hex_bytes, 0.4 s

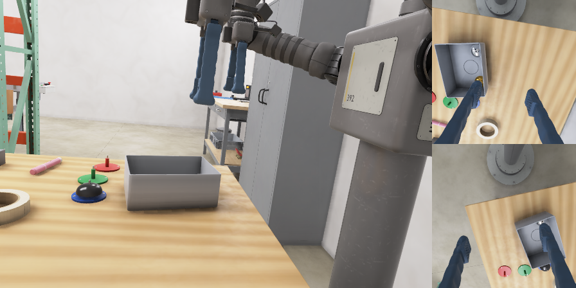R 50 15 819, 0 100 0, 12 0 -99, 124. L -22 26 536, -4 100 -1, 15 0 -99, 80. Camera 282, 2 21 98, 99 -11 0

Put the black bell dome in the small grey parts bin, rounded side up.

8008008008008008000004645F1A338057AE7D55A7
